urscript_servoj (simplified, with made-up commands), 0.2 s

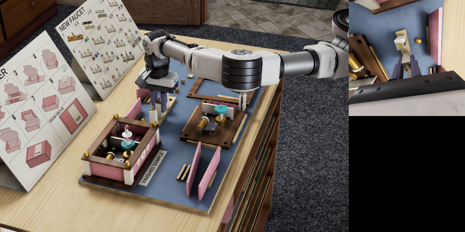R joints -64 100 102 94 -100 -78 -129, 753 172 61, 0 0 -100, 98 19 0, 18. Torso joints 655. Base. Camera -72 1401 1060, 44 -69 -57, -86 -52 -2
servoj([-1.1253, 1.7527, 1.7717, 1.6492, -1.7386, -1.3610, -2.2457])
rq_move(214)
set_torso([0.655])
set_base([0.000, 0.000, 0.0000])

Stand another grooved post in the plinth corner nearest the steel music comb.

servoj([-1.1398, 1.7735, 1.7445, 1.6611, -1.7586, -1.3841, -2.2439])
rq_move(232)
